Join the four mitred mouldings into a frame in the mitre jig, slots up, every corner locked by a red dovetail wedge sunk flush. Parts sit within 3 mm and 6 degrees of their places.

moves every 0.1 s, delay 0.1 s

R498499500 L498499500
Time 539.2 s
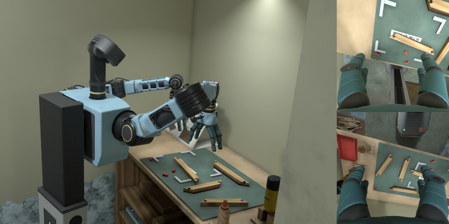C518 R539645617500600500433500574111t519434631i519566631m481566631r481434631e517580544 L509662715500600500567500426112t519566631i519434631m481434631r481566631e434622720

B500500504
B501498514
B502497528
B503495542
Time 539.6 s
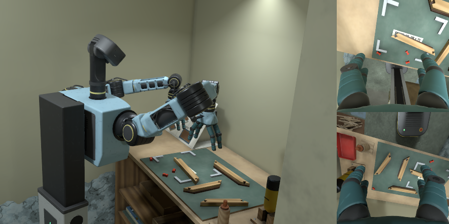C518 R539644621500600500430500571111t519434631i519566631m481566631r481434631e521580548 L505662718500600500570500429112t519566631i519434631m481434631r481566631e430622720

B504494553
B504493562
B505493569
B505492574
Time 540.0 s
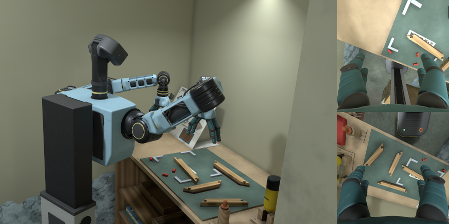C518 R538645642500600500418500558111t519434631i519566631m481566631r481434631e533580566 L488662731500600500582500442112t519566631i519434631m481434631r481566631e413622719

B506492575
B505493573
L499500499 B505493568
B504493561
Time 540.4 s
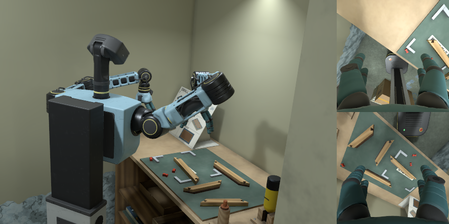C518 R531644669500600500407500536111t519434631i519566631m481566631r481434631e543580591 L460662743500600500593500464112t519566631i519434631m481434631r481566631e393622714

B504494552
B503496541
B502497528
B501499513
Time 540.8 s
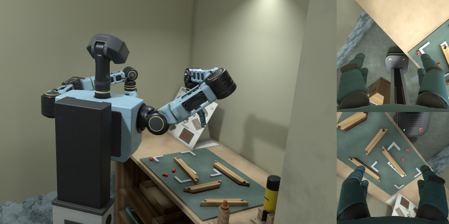C518 R526644679500600500404500526111t519434631i519566631m481566631r481434631e547580606 L448662746500600500596500474112t519566631i519434631m481434631r481566631e382622709

hold
hold
hold
hold
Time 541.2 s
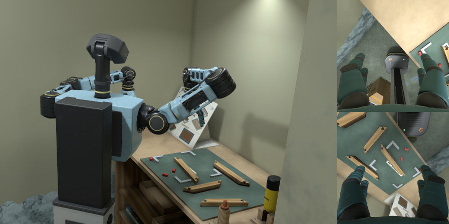C518 R526644680500600500403500526111t519434631i519566631m481566631r481434631e547580607 L447662746500600500597500474112t519566631i519434631m481434631r481566631e382622709

hold
R502507496500503500500t500508500i500492500m500492500r500508500 L490498493
R506516491500507500500t500512500i500488500m500488500r500512500 L480495486
R512530484500513500500t500511500i500489500m500489500r500511500 L464491475e457495500
R518542477500518500500t500511499i500490499m500490499r500510499 L451488465e444490497
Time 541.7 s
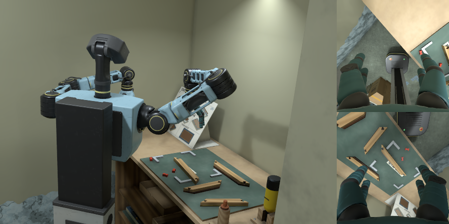C518 R527648679500600500405500531097t519444631i519557632m481557632r481443632e549582605 L444661743500600500597500474112t519566631i519434631m481434631r481566631e375622709

R523552473500522499500t500511500i500489500m500489500r500511500 L440486457e433486491
R525558470500525499500t500511500i500489500m500489500r500511500 L435485452e430487484
R526561468500526499500t500512500i500488500m500488500r500512500 L432484451
R527563467500527499500t500512500i500489500m500489500r500511500e499504489 L432485451
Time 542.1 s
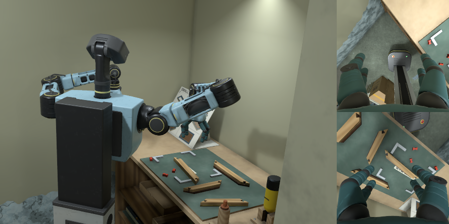C518 R536666670499600500416499554071t519457631i519545631m481545631r481455631e552590597 L426656729501600501597500474112t519566631i519434631m481434631r481566631e351618704

R528563467500527499500t500505500i500490500m500490500r500510500e499501495 L434485453
R528561468500527499500t500504500i500495500m500495500r500504500 L439486456
R526557470500525499500t500501500i500499500m500499500 L448488463
R524552473499522499500t500510499i500487498m500487498r500513498 L458491469
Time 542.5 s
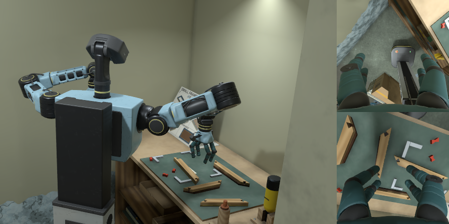C518 R545687661499600500436499577053t519466631i519535631m481535631r481465631e552591596 L405652713501600501597499474112t519566631i519434631m481434631r481566631e332617691

R519545478499517499500t500501500i500498500m500498500r500502500 L470493477
R513538485500512499500 L480496485
R507528491 L489497492
R503519496500503499500i500502500m500502500r500498500
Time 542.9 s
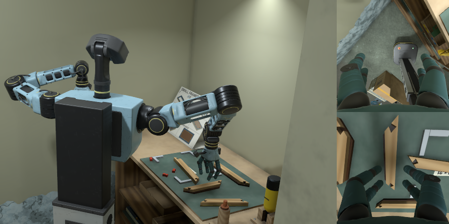C518 R552702654499600500452500588047t519468631i519532631m481532631r481468631e555596598 L396649705500600501597500474112t519566631i519434631m481434631r481566631e325617684

R500510498 L497499498
hold
hold
hold
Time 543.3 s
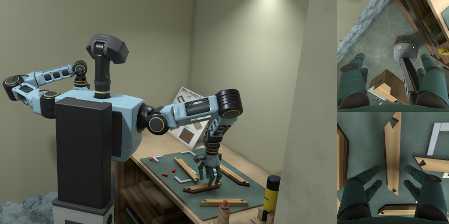C518 R552706654500600500453500588049t519467631i519533631m481533631r481467631e556598599 L395649704500600500597500474112t519566631i519434631m481434631r481566631e325617684

hold
hold
R500500499
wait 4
Re501505496
Re501507492
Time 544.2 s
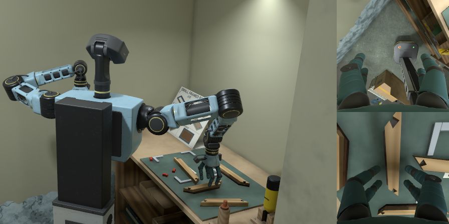C518 R552706654500600500453500588049t519467631i519533631m481533631r481467631e556598599 L395649704500600500597500474112t519566631i519434631m481434631r481566631e325617684

Rt500505500i500495500m500495500r500505500e502512489
R499504499 L499499498
R499509499t500505500i500495500m500495500r500505500e504517494
R499513499t500505500i500495500m500495500r500505500e504517497 L499500499
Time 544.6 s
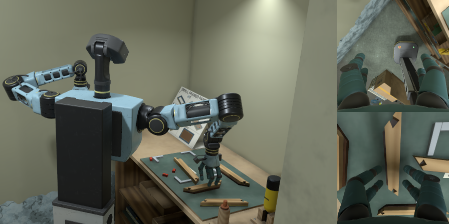C518 R552707654500600500453500588041t519472631i519529631m481529631r481471631e557602596 L395649704500600500597500474112t519566631i519434631m481434631r481566631e325617684

R499513500t500505500i500495500m500495500r500505500
R499510499t500505500i500495500m500495500r500505500
R499507499t500505500i500495500m500495500r500505500
Rt500505500i500495500m500495500r500505500
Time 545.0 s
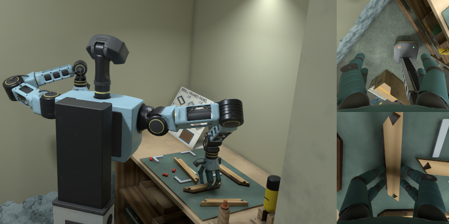C518 R552711654500600500453500588029t519478631i519523631m481523631r481477631e558606596 L395649704500600500597500474112t519566631i519434631m481434631r481566631e325618684

Rt500506500i500495500m500495500r500505500
Rt500501500i500499500m500499500r500501500
R500499499t500508497i500487496m500488496r500512496
R500491500t500516493i500475490m500476490r500523490
R499482501t500522490i500467483m500467483r500532484
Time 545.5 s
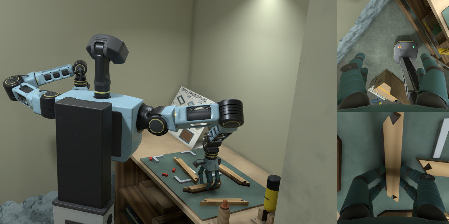C518 R552711654500600500453500588025t519480631i519522631m481521631r481480631e558606596 L395649704500600500597500474112t519566631i519434631m481434631r481566631e325618684

R495473512m500468484
R489470527t500520491r500530485
R482477547500499500500i500468484
R478487561
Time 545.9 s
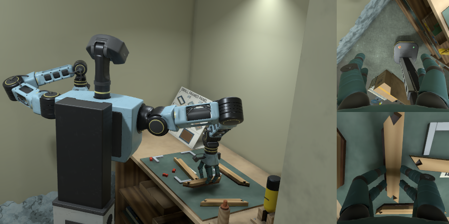C518 R550703659500600500453500588023t519481631i519521631m481520631r481481631e559609596 L395649704500600500597500474112t519566631i519434631m481434631r481566631e325618684

R476495569501501500500e502626531
R476499572501502500500e487621550
R472499574
R469499576
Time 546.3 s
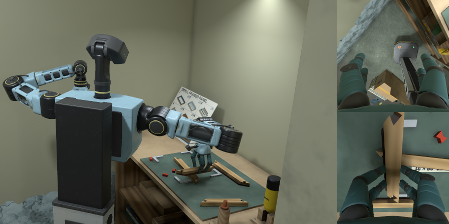C518 R542701682499600500454500589023t519481630i519521631m481520631r481481631e556647610 L395649704500600500597500474112t519566631i519434631m481434631r481566631e325617684

R468498576
R470498576
R471499575
R472499574
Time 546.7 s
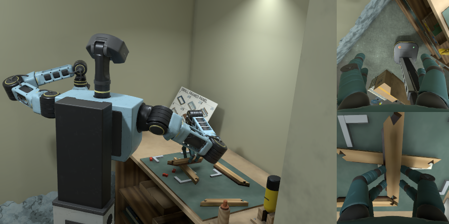C518 R531701707499600499454500589023t519481630i519521631m481520631r481481631e545658636 L395649704500600500597500474112t519566631i519434631m481434631r481566631e325617683

R473499570
R476499564
R480501553
R484505541
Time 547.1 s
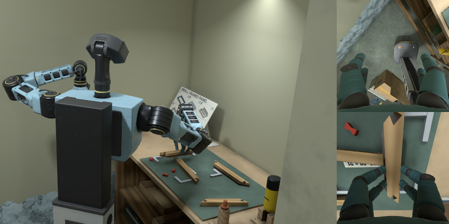C518 R521701730499600499454501589023t519481630i519521631m481520631r481481631e531655657 L395649705500600500597500474112t519566631i519434631m481434631r481566631e325617683

R490509526
R495511513
R499509504
hold
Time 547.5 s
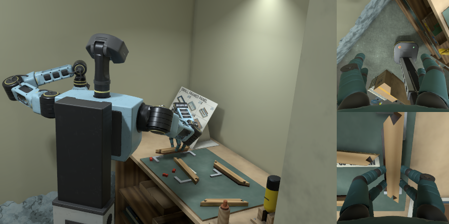C518 R518704738500600499454500589023t519481630i519521631m481520631r481481631e525653662 L394649704500600500597500474112t519566631i519434631m481434631r481566631e325617683

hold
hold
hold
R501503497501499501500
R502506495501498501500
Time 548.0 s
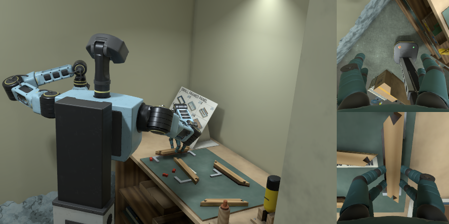C518 R518705739500600500453500588023t519481630i519521631m481520631r481481631e525653662 L395649704500600500597500474112t519566631i519434631m481434631r481566631e325617683

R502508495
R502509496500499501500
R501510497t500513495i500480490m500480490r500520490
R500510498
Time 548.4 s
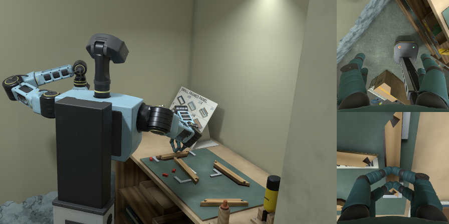C518 R518708738499600501452499588000t519493626i519504625m481505625r481495625e526654661 L395649704500600500597500474112t519566631i519434631m481434631r481566631e325617683

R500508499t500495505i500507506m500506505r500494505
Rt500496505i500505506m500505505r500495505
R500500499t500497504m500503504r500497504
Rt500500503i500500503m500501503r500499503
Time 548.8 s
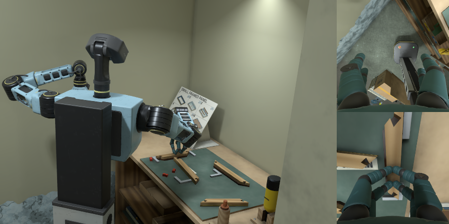C518 R518709738499600501452499588000t518493629i519507629m481508629r481493629e525654661 L394649704500600500597500474112t519566631i519434631m481434631r481566631e325617683

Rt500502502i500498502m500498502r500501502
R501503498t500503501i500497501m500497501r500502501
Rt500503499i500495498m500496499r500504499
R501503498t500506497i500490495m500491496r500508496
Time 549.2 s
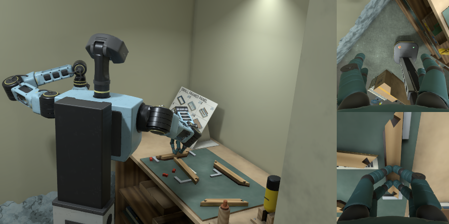C518 R518708738499600501452499588000t518493632i519506632m481507631r481493631e526654661 L394649704500600500597500474112t519566631i519434631m481434631r481566631e325617683

R501497499t500497499i500500498m500500498r500499498
R502490498t500483500i500517500m500516500r500483500
R505483495500497499500t500475500i500526500m500526500r500474500
R511480489500492499500t500479500i500524501m500524501r500477501
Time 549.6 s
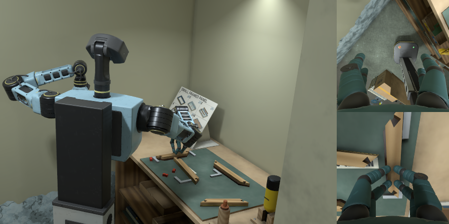C518 R519706737499600500451499587023t518479631i519518631m481518631r481481631e527654660 L395649705500600500597500474112t519566631i519434631m481434631r481566631e325617683

R522484478500484499500i500515500
R535491467499476499500
R545497459499469500500
R551499454499465500500
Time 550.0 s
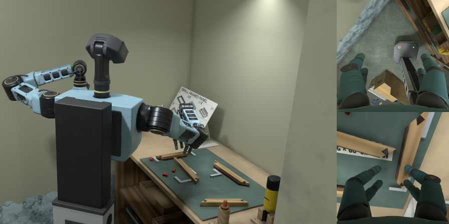C518 R529702729500600500432500573049t518467631i519533631m481533631r481468631e536654652 L394649704500600500597500474112t519566631i519434631m481434631r481566631e325617683

R553499452500464500500
R553499451500463500500
R552499451499463500500
R552499451499463500500
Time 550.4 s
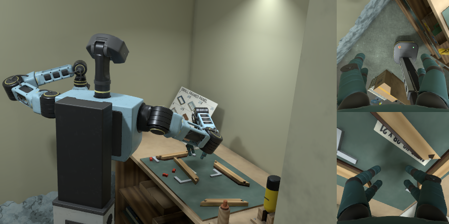C518 R548702714500600501407500538049t518467631i519533631m481533631r481467631e549651637 L395649704500600500597500474112t519566631i519434631m481434631r481566631e325617683

R553499452499463500500
R553499452499463500500
R553499452500463500500
R551499453500464500500
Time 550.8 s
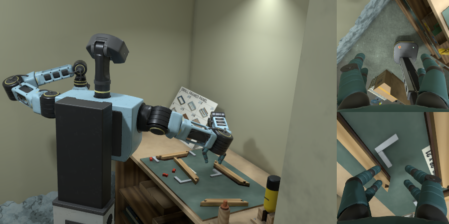C518 R567702699500600500400500495049t518467631i519533631m481533631r481467631e556645622 L395649704500600500597500474112t519566631i519434631m481434631r481566631e325617683

R548499456500466500500
R543500461500470499500
R534504469500476499500
R524510477500482499500
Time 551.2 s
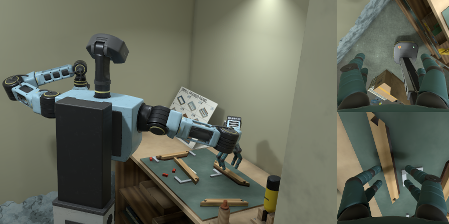C518 R582702686500600500408500460049t518467631i519533631m481533631r481467631e559639613 L395649704500600500597500474112t519566631i519434631m481434631r481566631e325617683

R514513486
R506512493
R501508497
hold
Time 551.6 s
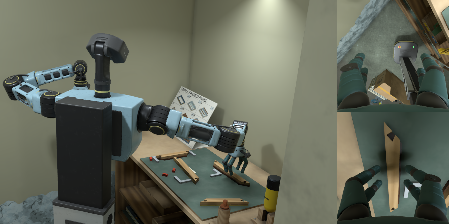C518 R586707683500600500412500452049t518467631i519533631m481533631r481467631e559639612 L395649704500600500597500474112t519566631i519434631m481434631r481566631e325617683

hold
hold
R499499499500499500500
hold
R499500500t500505500i500495500m500495500r500505500
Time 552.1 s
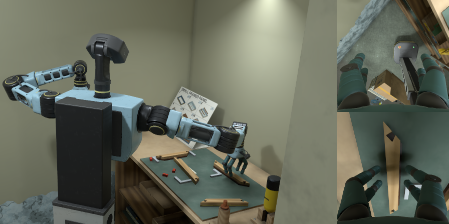C518 R586707683500600500413500452049t518467631i519533631m481533631r481467631e559639612 L395649704500600500597500474112t519566631i519434631m481434631r481566631e325617683

R498504501
R498508501t500505500i500494500m500494500r500505500
R498510501t500505500i500494500m500494500r500505500
R498510500t500505500i500494500m500494500r500505500
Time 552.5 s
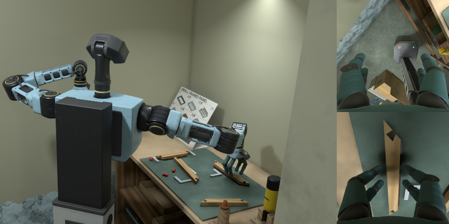C518 R586709683500600500413500451039t518473631i519528631m481528632r481472631e559640613 L395649704500600500597500474112t519566631i519434631m481434631r481566631e325617683

R499507500t500505500i500494500m500494500r500505500
R499504499t500505500i500494500m500494500r500505500
Rt500505500i500494500m500494500r500505500
Rt500501500i500499500m500499500r500505500
